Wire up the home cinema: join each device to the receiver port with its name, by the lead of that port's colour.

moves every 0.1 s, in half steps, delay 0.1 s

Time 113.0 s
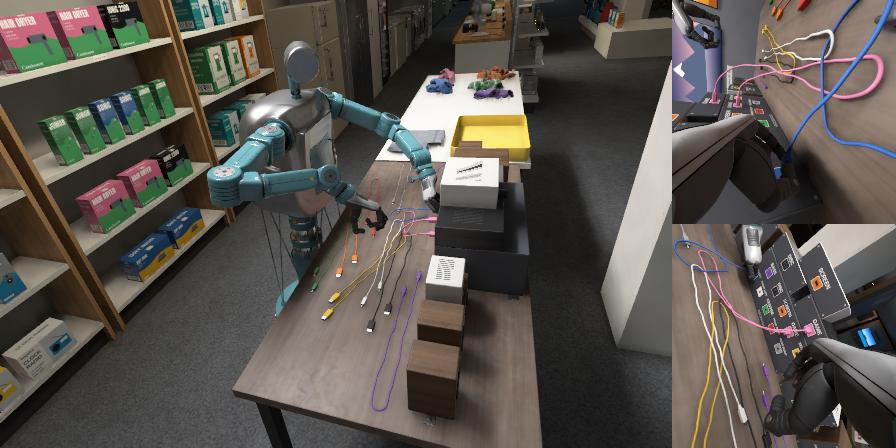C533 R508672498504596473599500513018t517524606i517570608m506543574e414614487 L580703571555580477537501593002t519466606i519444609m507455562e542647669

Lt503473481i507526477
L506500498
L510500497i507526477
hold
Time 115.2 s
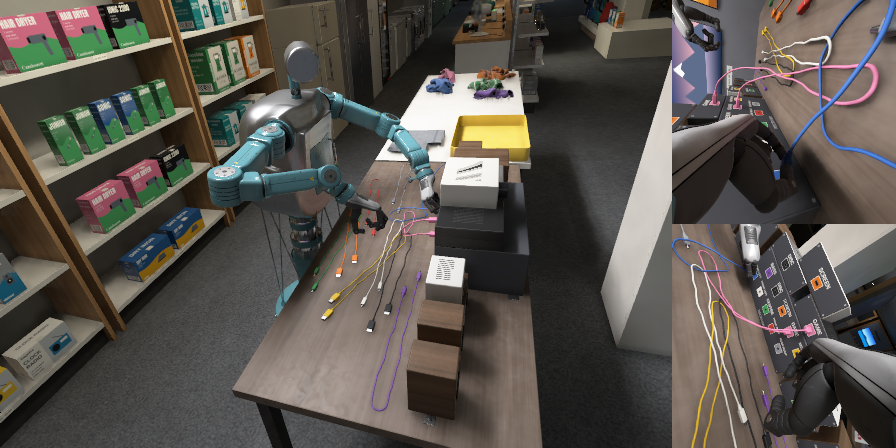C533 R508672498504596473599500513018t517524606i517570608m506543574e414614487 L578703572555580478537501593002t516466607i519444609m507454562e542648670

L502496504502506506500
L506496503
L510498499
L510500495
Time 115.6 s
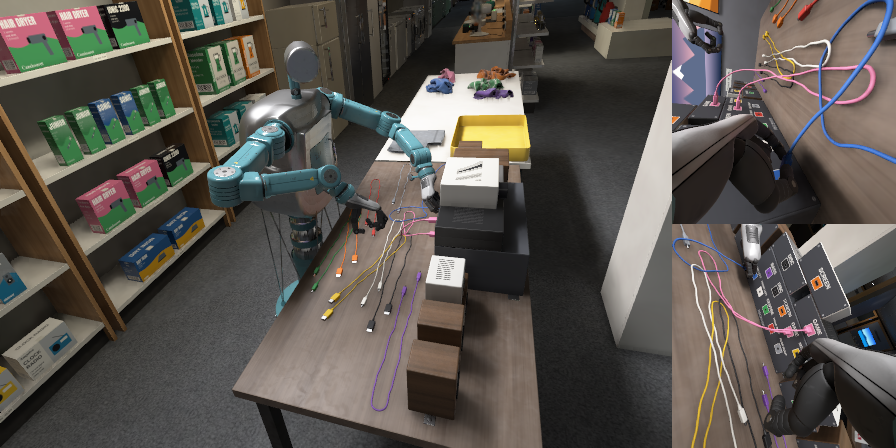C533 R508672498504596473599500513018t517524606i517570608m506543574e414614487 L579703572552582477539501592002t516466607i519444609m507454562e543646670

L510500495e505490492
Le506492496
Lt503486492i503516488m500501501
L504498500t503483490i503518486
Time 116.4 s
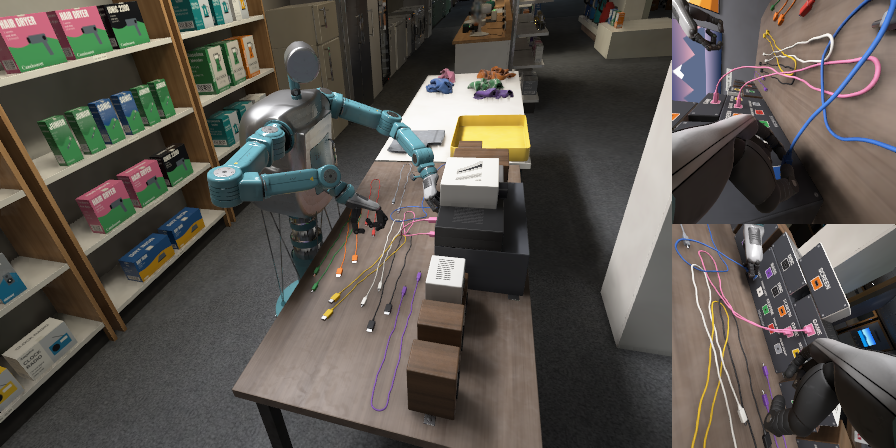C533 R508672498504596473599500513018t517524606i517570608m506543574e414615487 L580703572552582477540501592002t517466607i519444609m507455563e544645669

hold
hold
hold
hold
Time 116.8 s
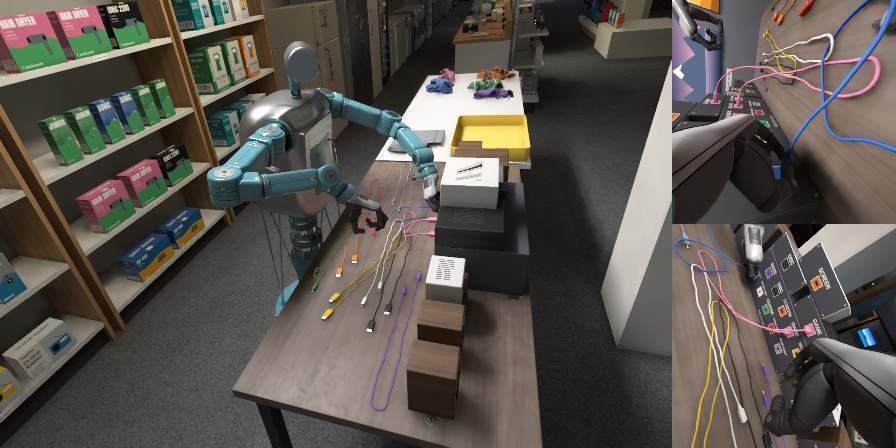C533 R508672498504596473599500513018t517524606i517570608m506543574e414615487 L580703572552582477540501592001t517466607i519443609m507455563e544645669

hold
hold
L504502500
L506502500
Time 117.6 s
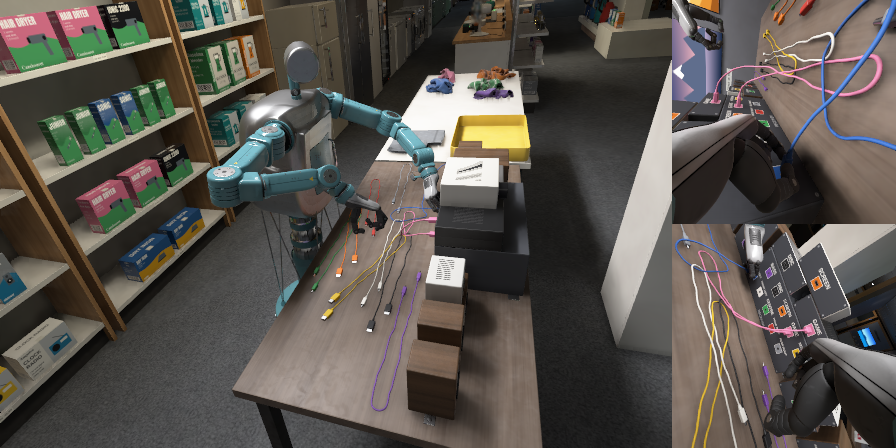C533 R508672498504596473599500513018t517524606i517570608m506543574e414615487 L581703571552582477540501592001t518465607i519443609m507455563e544645668

L516504497
L518504497
L518504497
L516500499
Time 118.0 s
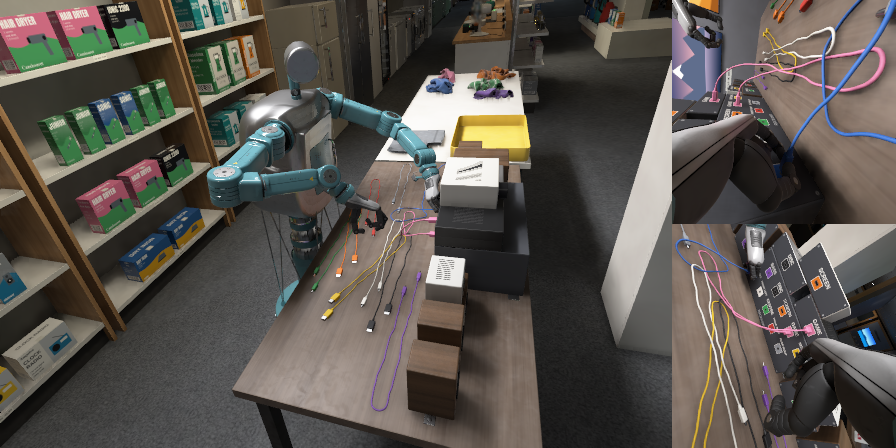C533 R508672498504596473599500513018t517524606i517570608m506543574e414615487 L582704570552582477540501592001t520465607i519443608m507455563e543645667

hold
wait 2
L514500501
L516500499
hold
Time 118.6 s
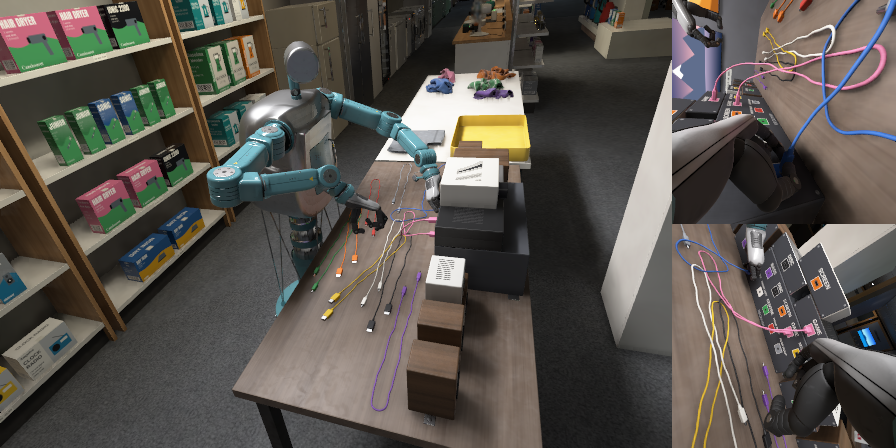C533 R508672498504596473599500513018t517524606i517570608m506543574e414615487 L582704570552582477540501592001t520465607i519443608m507455563e543645666

L518498499
L520498498
Lt501473479i506526478
L520498498
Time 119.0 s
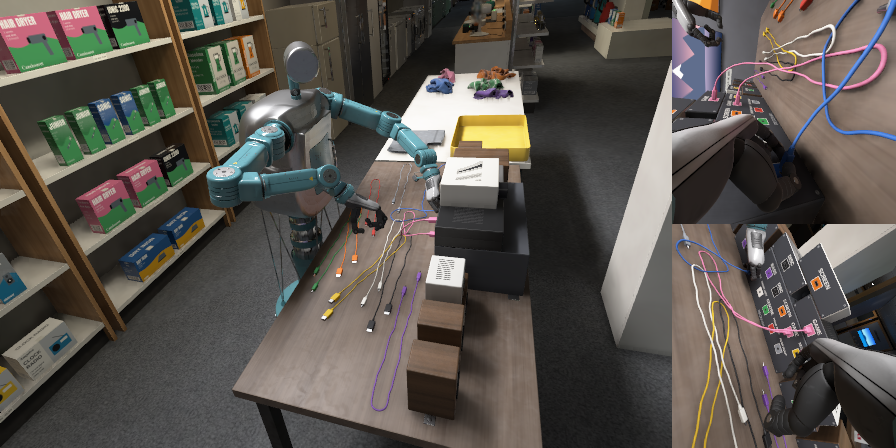C533 R507672498504596473599500513018t517524606i517570608m506543574e414615487 L582704570552582477540501592001t521465607i519443608m507455563e543645666

hold
hold
hold
hold
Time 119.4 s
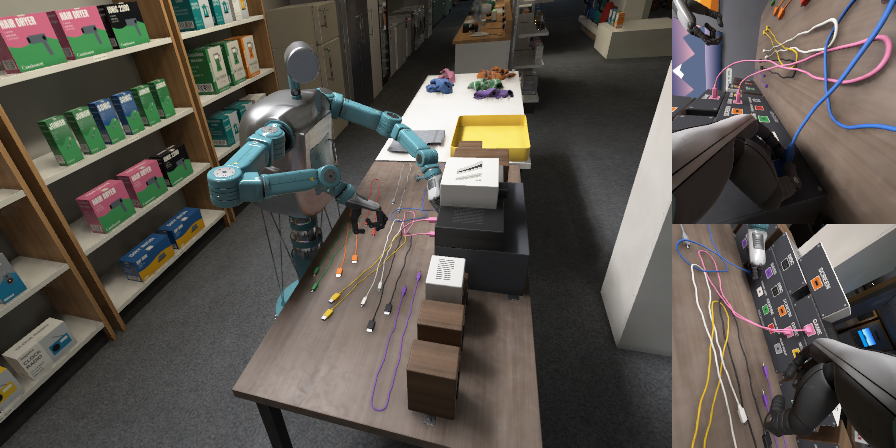C533 R508672497504596473599500513018t517524606i517570608m506543574e414615487 L584703570552582477540501592001t521465607i519443608m507455563e543645665

L504500504
L502500504
L498502506
L497502506
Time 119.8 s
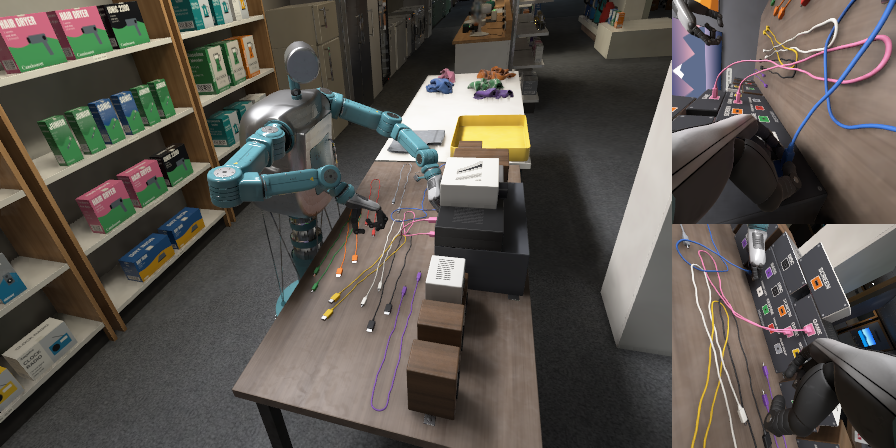C533 R508672497504596473599500513018t517524606i517570608m506543574e414615487 L584703570552582477540501592001t521465607i519443609m507455563e543645666

L495502506
hold
hold
Lt501478485i505522483
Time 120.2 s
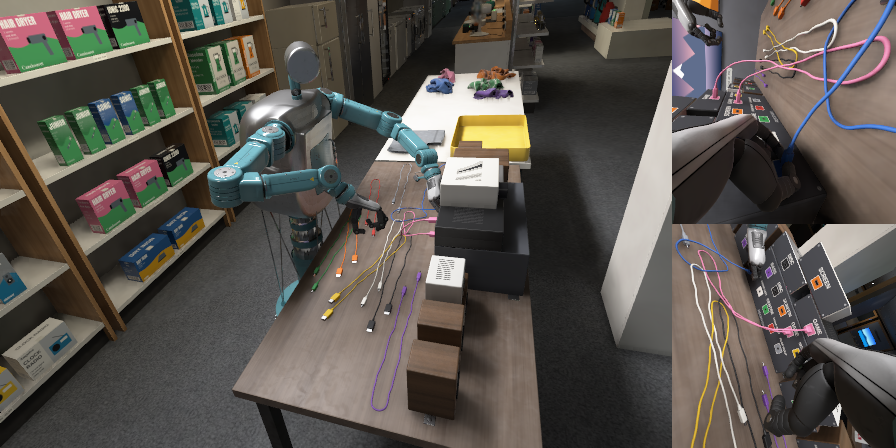C533 R508672497504596473599500513018t517524606i517570608m506543574e414615487 L584703570553582477539501592001t520465607i518443609m507455563e543645666

L494500504t500492496i501509496
Lt500501500i500499500
Lt501502500
Lt501502500i500498500
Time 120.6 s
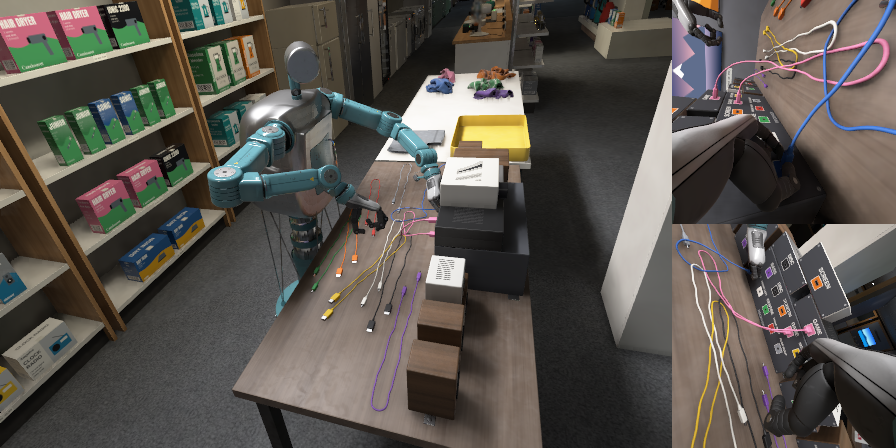C533 R508672497504596473599500513018t517524606i517570608m506543574e414615487 L583703570552582477539501592002t519465607i518443610m507455563e543645666

L496498504t501503500i500498499
L487482507t500505500i500494499m500501502
L475466512500504500500t498506500i499491498m500501505
L465460515500516500500i499493498m500502507
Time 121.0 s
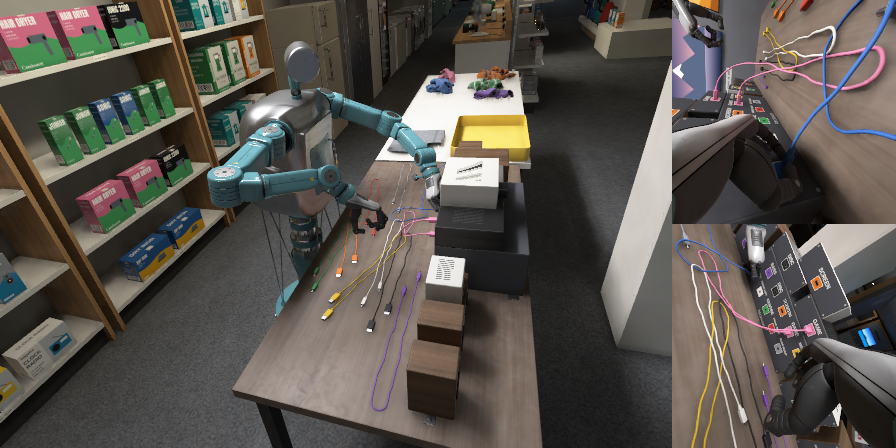C533 R508672497504596473599500513018t517524606i517570608m506543574e414615487 L582702571552582477539501592007t520469607i518439609m507455563e544644668

L463462517500530500500t498501499i500498499m500501507
L460466521500542498500i500501500m500500506
L456474526498552498500
L454484528498556500500t499500500
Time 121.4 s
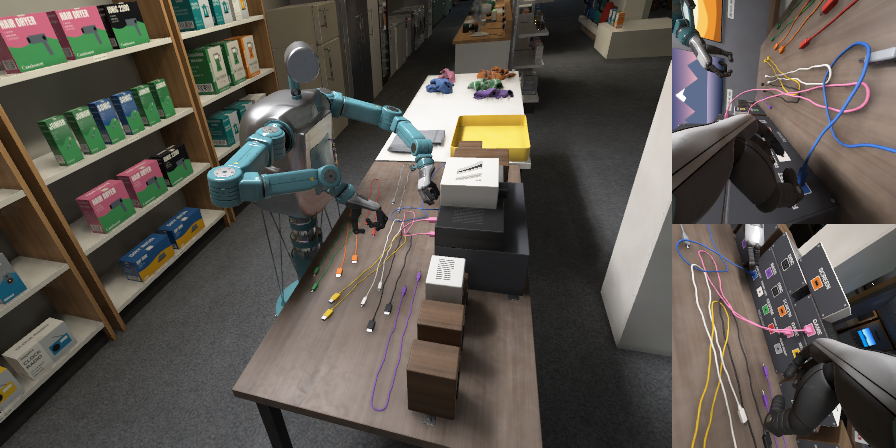C533 R508672497504596473599500513018t517524606i517570608m506543574e414615487 L574694575548582467557500582012t518472606i518433608m507457572e545641675

L456494528498556500500
L458500528498556498500m500500501
L458504528498558498500e496508498
L460508527496558500500e499504490
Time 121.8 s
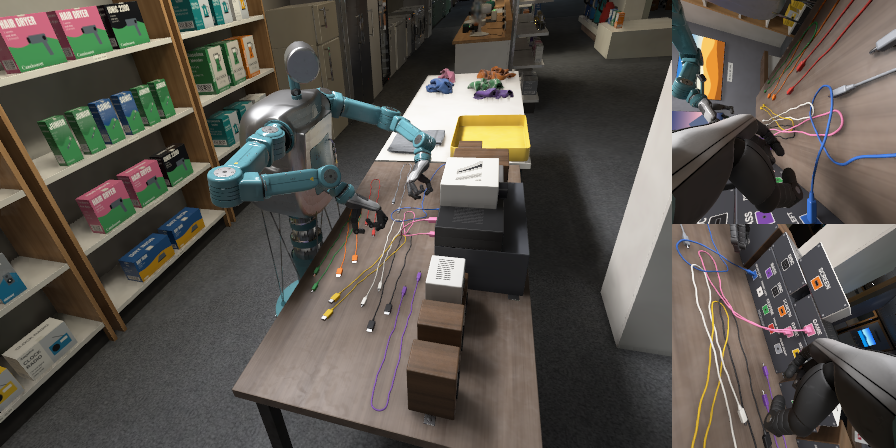C533 R508672497504596473599500513018t517524606i517570608m506543574e414615487 L563692580531580449585500553012t517472606i517434608m507456574e544643679

L462510527496556500500
L460514527498556500500
L458516528498556500500
L458522529498556500500
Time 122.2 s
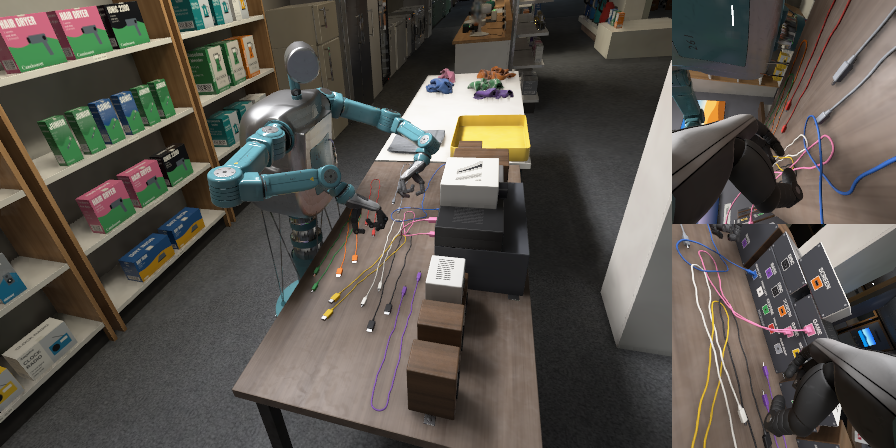C533 R508672498504596473599500513018t517524606i517570608m506543574e414615487 L554693585507579439599501513012t517472606i517434608m507456574e544644677

L456526530498552500500
L460526527500544500500
L466524523500532500500
L481514514500518500500e500500496
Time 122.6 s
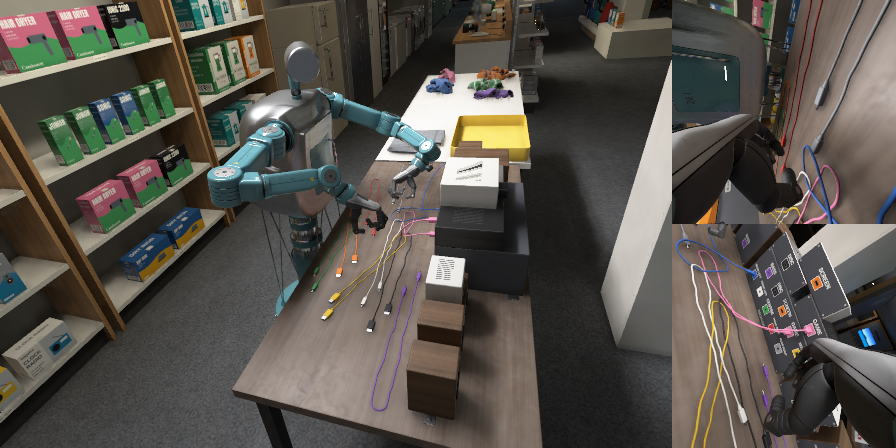C533 R508672498504596473599500513018t517524606i517570608m506543574e414615487 L544698592484578439597501476012t517472606i517434608m507456574e543647672

L492506505e502494498
hold
hold
hold
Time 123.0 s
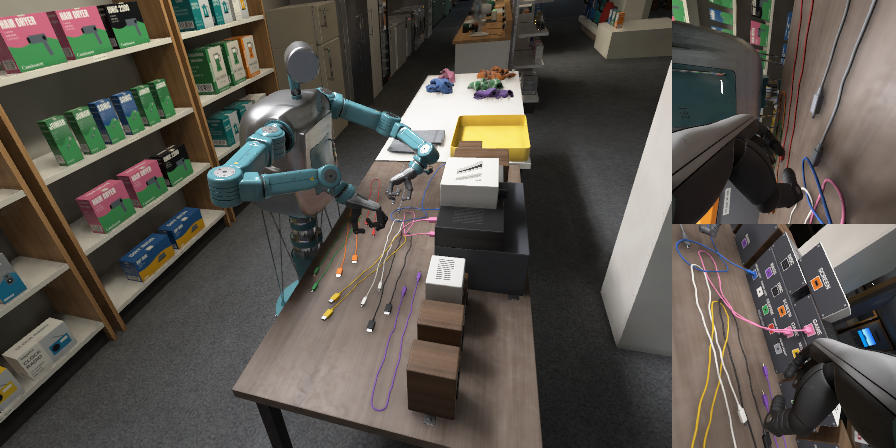C533 R508672498504596473599500513018t517524606i517570608m506543574e414614487 L541700593479578441595501468012t517472606i517434608m507456574e543646671

L500518502500500498500
L500536504500502498500
L498546504
L500546502500502500500
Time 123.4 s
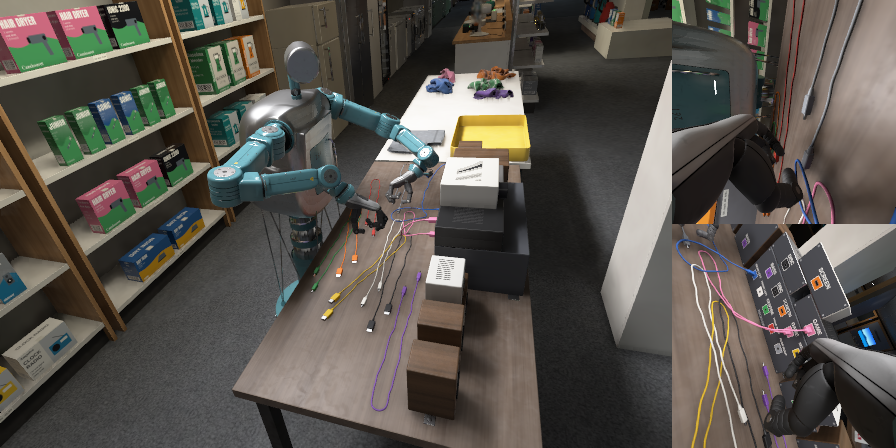C533 R508672498504596473599500513018t517524606i517570608m506543574e414614487 L541705594479578441594500467012t517472606i517434608m507456574e542648671

L500540502
L500530500
L500514500500500498500
L500504500
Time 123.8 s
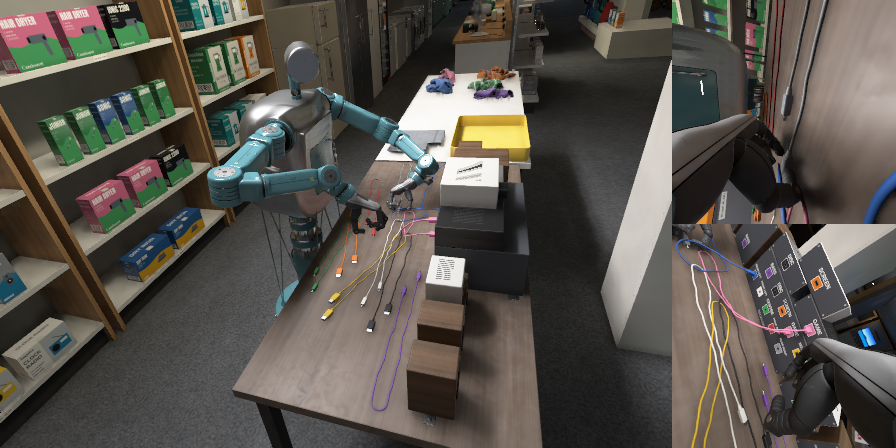C533 R508672498504596473599500513018t517524606i517570608m506543574e414614487 L541713594479578441594500466012t517472606i517434608m507456574e540652668

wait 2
Li500501500
Lt500495500i500505500
L500500498
Li500505500
Li500505500
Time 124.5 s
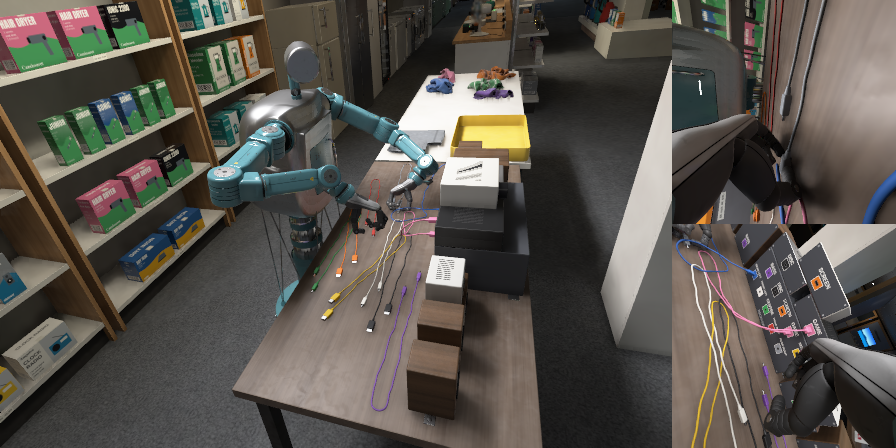C533 R508672498504596473599500513018t517524606i517570608m506543574e414614487 L541713594479578441594500466007t517469606i518437608m507456574e540652668

Lt500499500i500505500
Lt500498500i500505500
L502492502500498500500t500497500i500505500
L503476508500494500500t501495498i501506497
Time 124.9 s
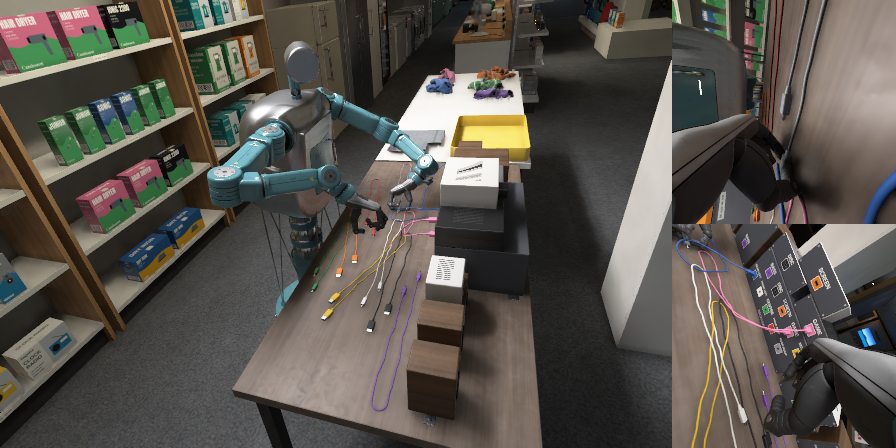C533 R508672498504596473599500513018t517524606i517570608m506543574e414614487 L541713594479578441594500466003t517467606i518442608m507456574e540652668

L505468512498484500500t502484491i503515490m500500497
L505474514498468500500t503481488i504518487e503492564
L503480514500454502500t502485491i503515490m500500497e498494576
L503482516500448502500t501486492i502514491m500500497
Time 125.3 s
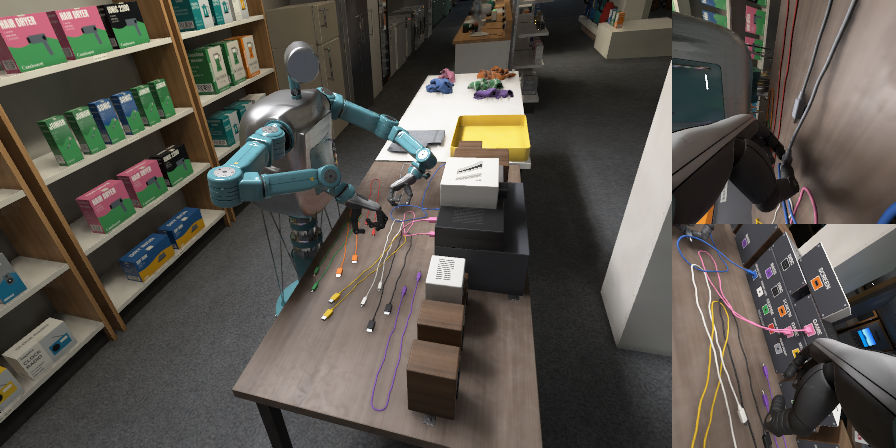C533 R508672497504596473599500513018t517524606i517570608m506543574e414614487 L542708596488578438598499479001t518466607i519443608m507456572e541650677

L505484516500450500500t502485491i503515490m500500497
L505484516498456500500m500500497
L503472510498468500500t502486492i502514491m500500497
L502448502500482500500m500500497
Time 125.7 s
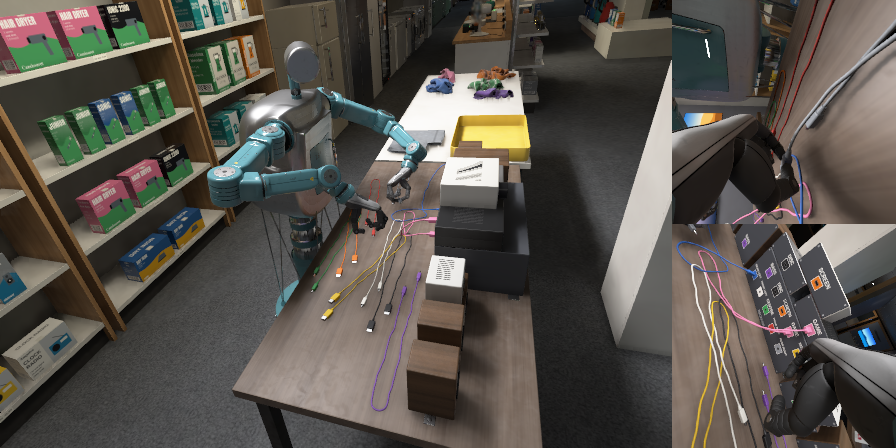C533 R508672498504596473599500513018t517524606i517570608m506543574e414614487 L544704599510578438599499515001t518466607i518443608m507456568e538650693

L503430484500482500500m500500497
L501422464500470502500e516464505
L502426452500460502500m500499497e520460494
L501432444500452500500
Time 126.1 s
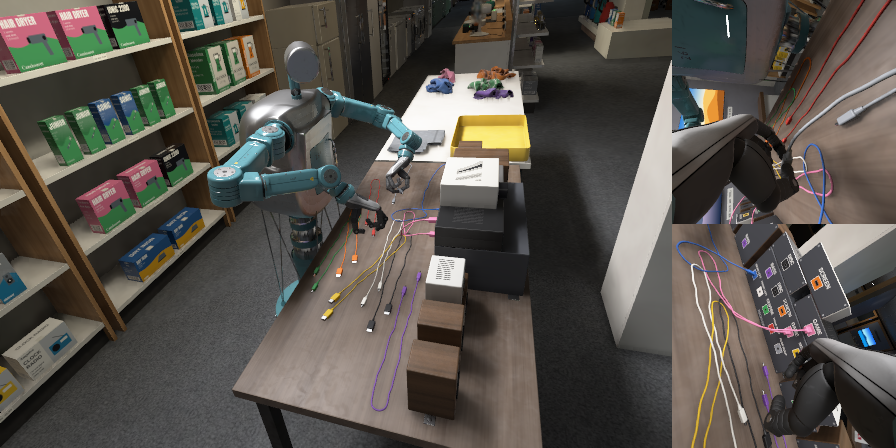C533 R508672498504596473599500513018t517524606i517570608m506543574e414614487 L545691596521578441594499533001t518466606i520443609m507456565e540644697

L501440438500450500500
L501448438498448500500
L501450436498448502500
L501450436500448502500t502484491i502516489
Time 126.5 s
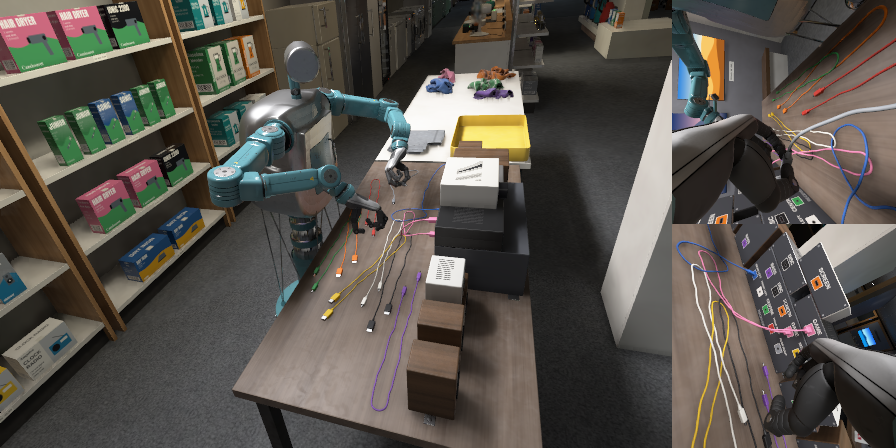C533 R508672498504596473599500513018t517524606i517570608m506543574e414614487 L546677584541578452577499564001t518465606i520443609m507455563e544637691

L504448431500448500500
L506444425498450500500t502484490
L504448431498456500500t503481488i504519487
L502458446498468500500t503478485i505521484
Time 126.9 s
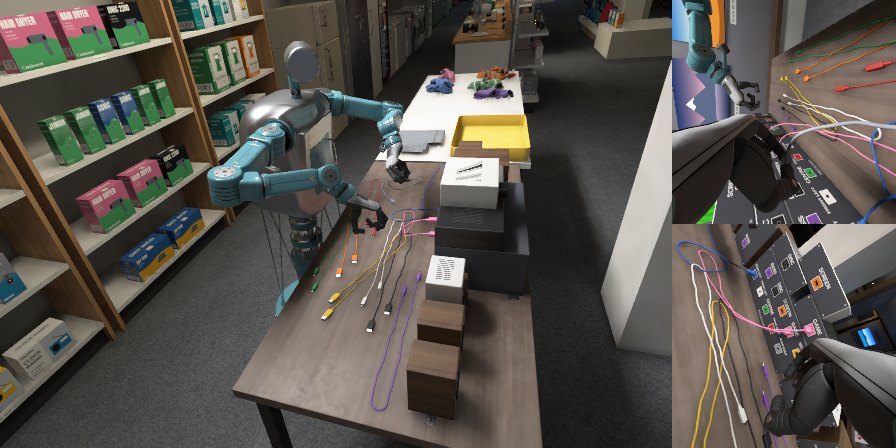C533 R508672498504596473599500513018t517524606i517570608m506543574e414614487 L547666569555578470548500588001t517466607i518443609m507455563e547636674

L501474466500482500500t504476483i506523482
L503488486t503479486i505520485m500499499
Lt503483489i504517488m500499498
Lt501486492i503514491
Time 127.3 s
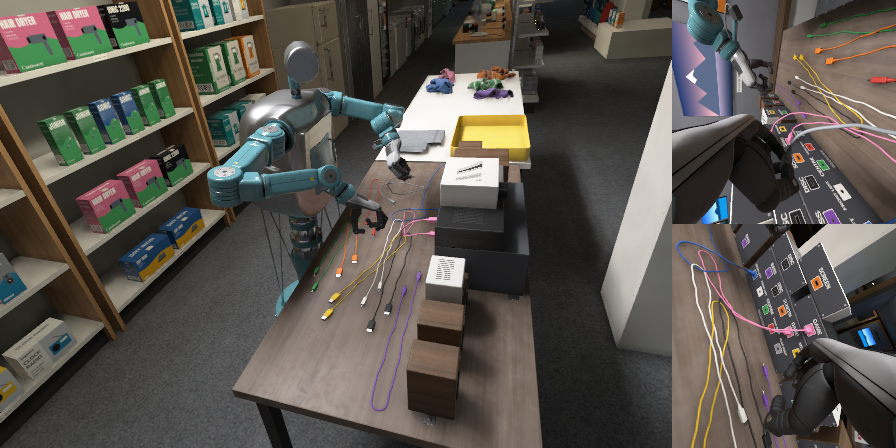C533 R508672497504596473599500513018t517524606i517570608m506543574e414614487 L548660562559578479534500594002t518466607i518443609m507455562e547634662

Lm499500500
Lm500500501
hold
hold
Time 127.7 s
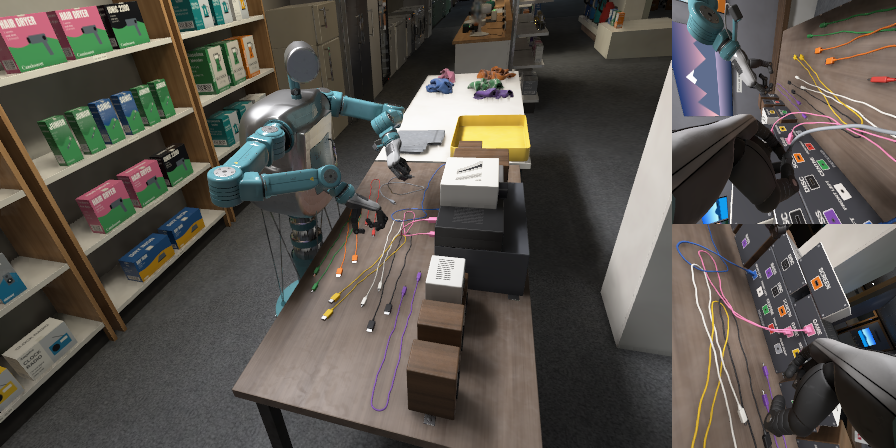C533 R508672498504596473599500513018t517524606i517570608m506543574e414614487 L548660562559578479534500594002t518466607i519443609m506454561e547634662

B500497500
B500489500
B500476500
B500463500
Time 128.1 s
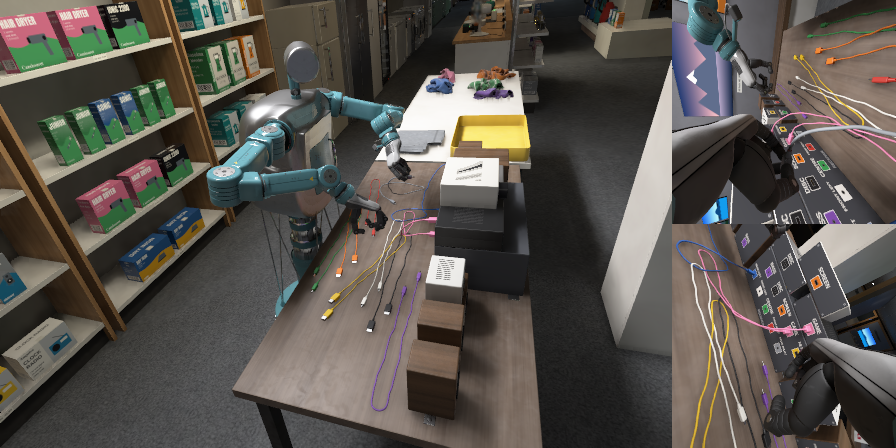C533 R507672496504596472599500513018t517524606i517570608m506543574e413614485 L548660560559578478534500594002t517466607i519443609m507454562e546635660

B500452500
L498500496 B501445500
B501440500
B500438500
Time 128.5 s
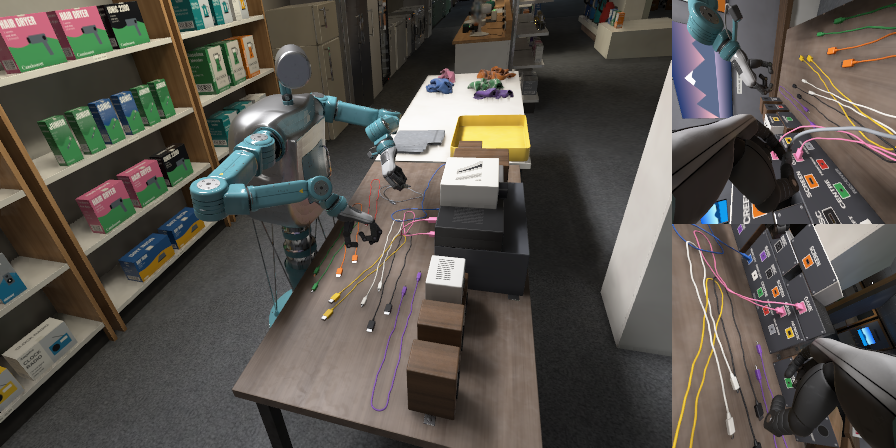C533 R501672477504596472599500513018t517524606i517570608m506543574e406614466 L541660541559578478534500594002t517466607i519443609m507454562e539635642

B500439500
B500443500
B501449500
B501458500
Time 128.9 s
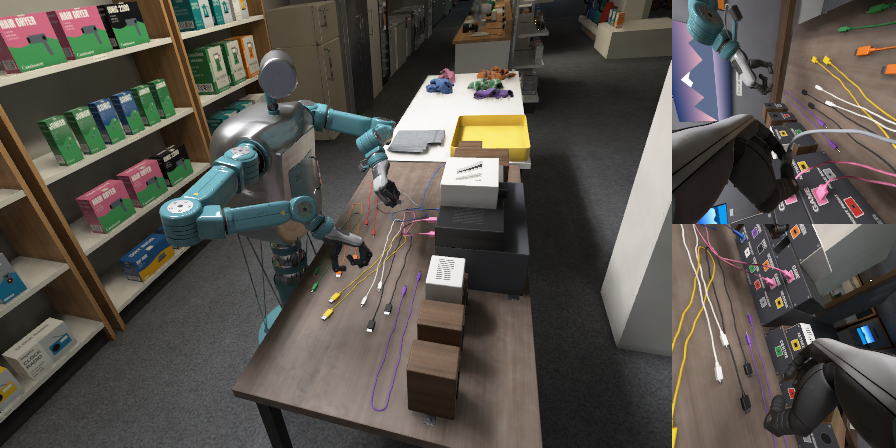C533 R491672451504596473599500513018t517524606i517570608m506543574e397614441 L532660516559578479534500594002t517466607i519443609m507454562e530634616

B500469500
B500482500
B500493500
hold
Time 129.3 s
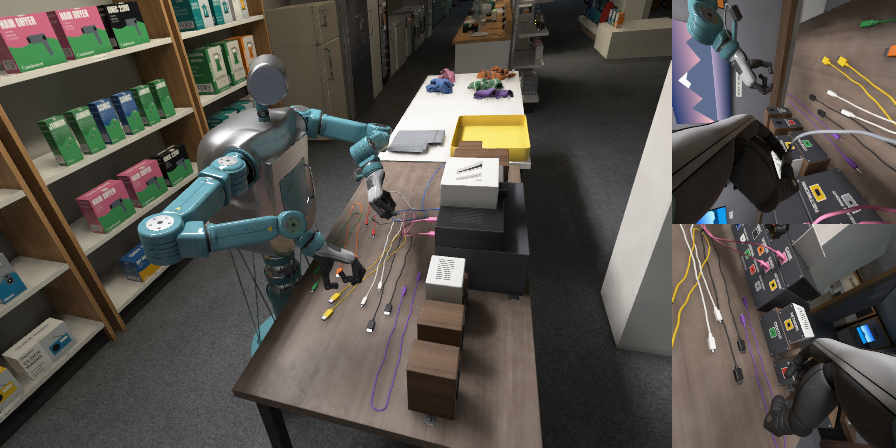C533 R487672437504596473599500513018t517524606i517570608m506543574e393614427 L527660502559578479534500594002t517466607i519443609m507454562e525634602

hold
hold
hold
hold
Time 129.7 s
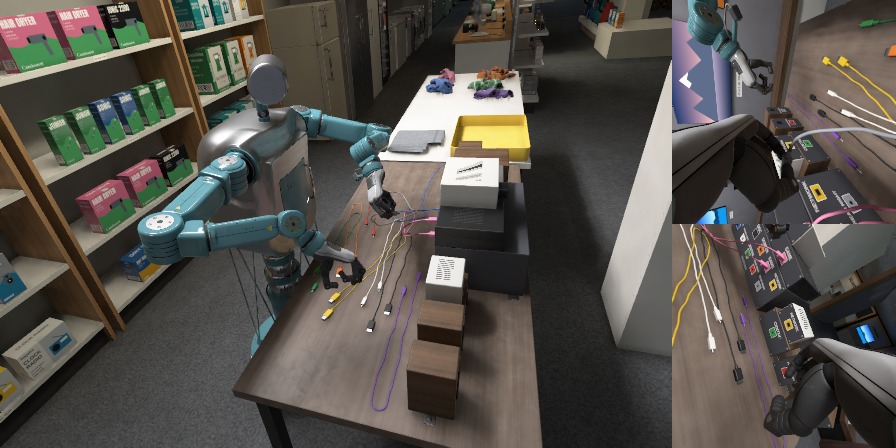C533 R487672438504596473599500513018t517524606i517570608m506543574e393614427 L527660502559578478534500594002t517466607i519443609m507454562e525634602

hold
hold
hold
hold
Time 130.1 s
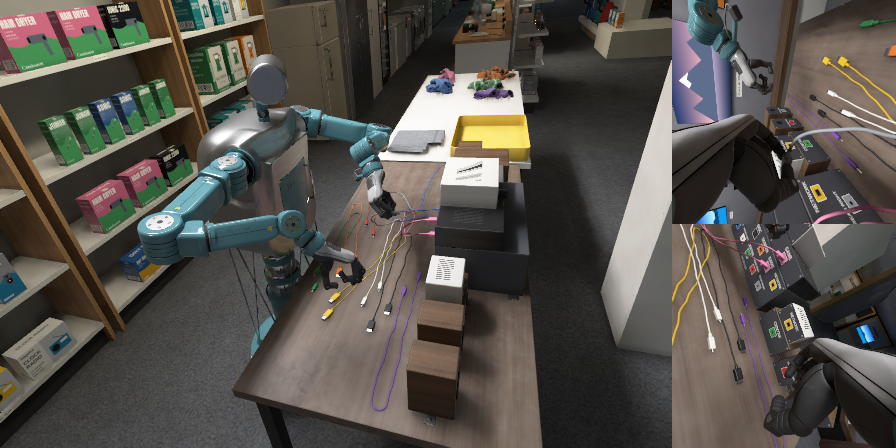C533 R487672438504596473599500513018t517524606i517570608m506543574e392614427 L527660502559578478534500594002t517466607i519443609m507454562e525635602

hold
hold
L508524497
L518550495
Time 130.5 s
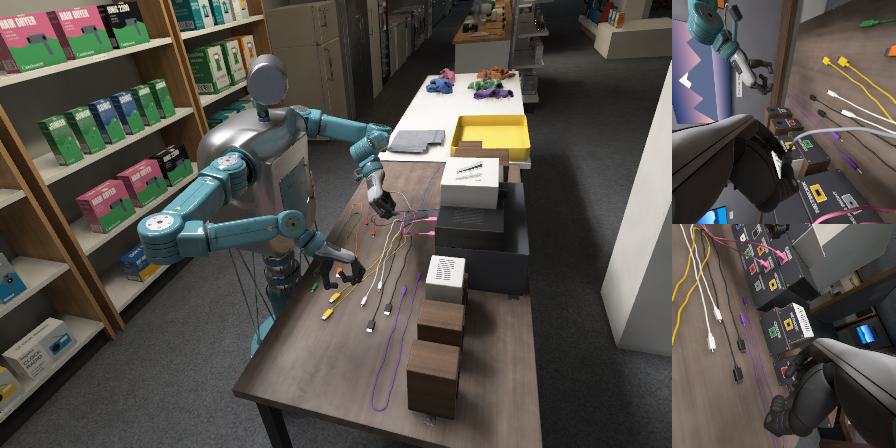C533 R487672438504596473599500513018t517524606i517570608m506543574e393614427 L527660502559578478534500594002t517466607i519443609m507454562e525635602

L527576492
L533590491
L535596491
L533594489t502484490i503517488m500501501
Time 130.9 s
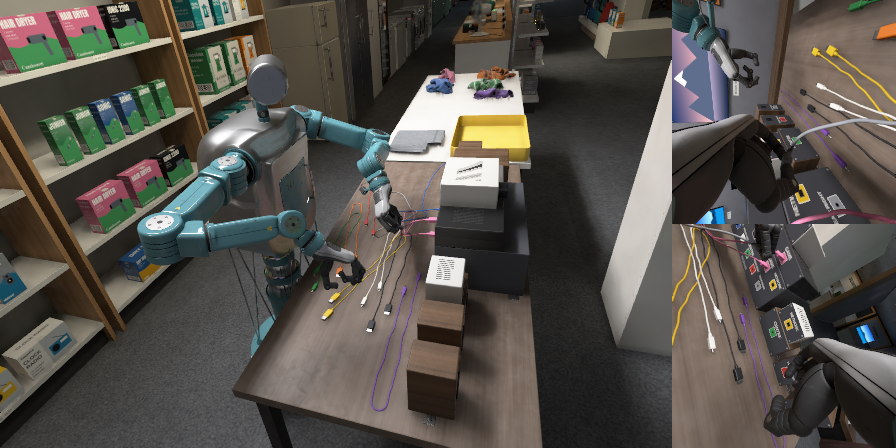C533 R487672438504596473599500513018t517524606i517570608m506543574e393614427 L532675500559578479534500594002t517466607i519443609m507454562e523642603

L525576492t502481488i504519486
L518556495t503478486i505521484
L510528497i504521484
Lt503482489i504518487m500499498
